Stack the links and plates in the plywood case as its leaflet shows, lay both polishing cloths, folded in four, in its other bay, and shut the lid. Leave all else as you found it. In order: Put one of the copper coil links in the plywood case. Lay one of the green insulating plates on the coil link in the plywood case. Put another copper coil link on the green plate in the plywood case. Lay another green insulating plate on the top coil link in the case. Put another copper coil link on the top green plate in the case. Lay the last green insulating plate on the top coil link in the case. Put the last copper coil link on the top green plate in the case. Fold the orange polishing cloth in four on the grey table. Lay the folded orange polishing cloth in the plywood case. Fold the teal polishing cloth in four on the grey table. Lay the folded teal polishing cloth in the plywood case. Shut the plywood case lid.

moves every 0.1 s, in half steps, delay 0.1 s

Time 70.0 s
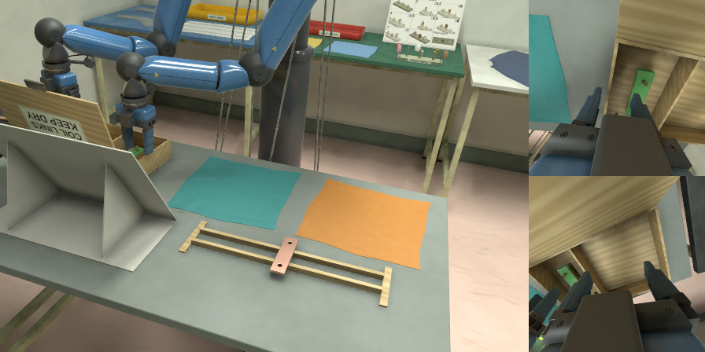C530 R368633545500600500419500559094e426593597 L425647526499600500408499539054e503592546

L597502422
L596502421499498498500
L597502422499496498500
L598500421
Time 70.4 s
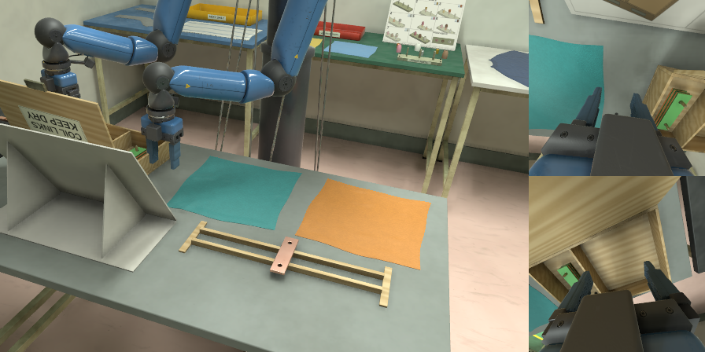C530 R368633545500600500419500559094e426593597 L446647508499600500407499537054e517596545

L597500420499498498500
L596502421499496498500
L597502422
L597500422499498498500
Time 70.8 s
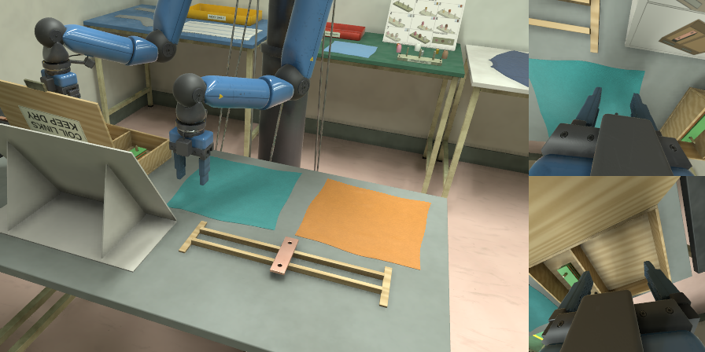C530 R368633545500600500419500559094e426593597 L467647491499600500406499535054e526598544

L598500421499498498500
L597500422499498498500
L596500421499496498500
L596502421
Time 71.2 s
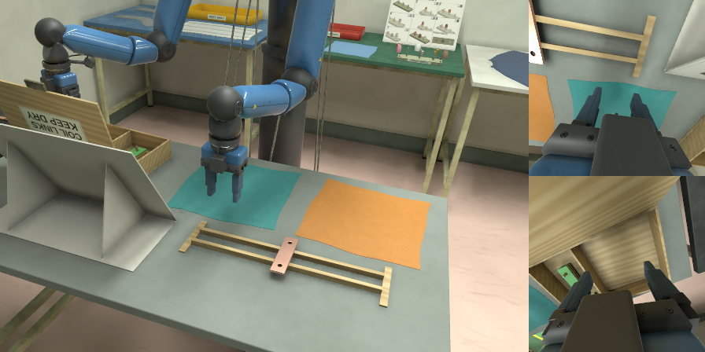C530 R368633545500600500419500559094e426593597 L485647475500600500406499534054e530598540

L594504422500498500500
L591510424
L583520430499498498500
L570530443
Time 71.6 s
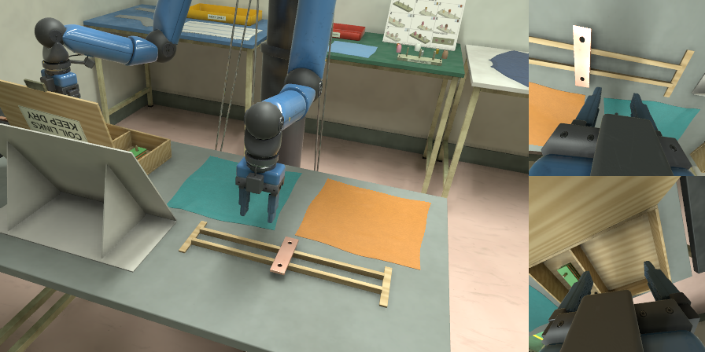C530 R368633545500600500419500559094e426593597 L508648456499600501405499532054e532596532

L555534456
L540534467
L526524478
hold
